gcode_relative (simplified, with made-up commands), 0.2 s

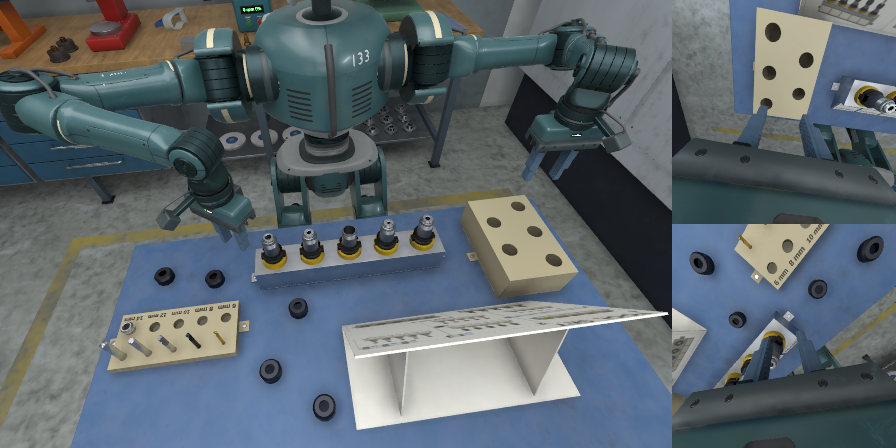R 342 -223 179, 1 0 -100, -59 -81 -1, 34. L 316 397 237, 0 0 -100, -8 -100 0, 46. Base. Camera 760 -64 690, -64 6 -77, 13 99 -3

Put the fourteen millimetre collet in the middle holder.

T1 G91 G1 X13.1 Y-41.3 Z-16.3 A-0.2 B0.2 C0.7 S34.3
